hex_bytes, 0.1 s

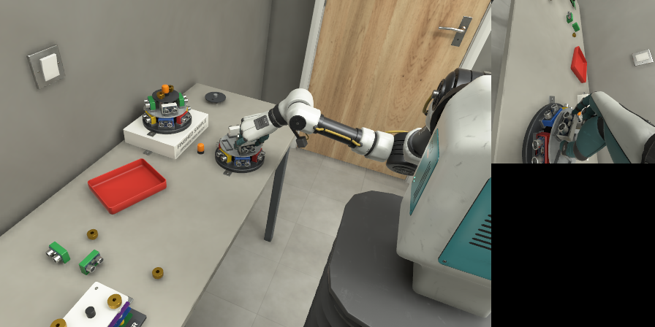R 53 649 901, -21 87 45, -92 -2 -39, 36, tips 15 11 124, 14 80 125, 6 45 64, -10 42 56, -22 41 51. Base. Camera 737, 5 63 78, 100 -7 0

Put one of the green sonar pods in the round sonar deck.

8008008008008008009AB80080080080080080080080780F8017EE83280C7EB825800800800
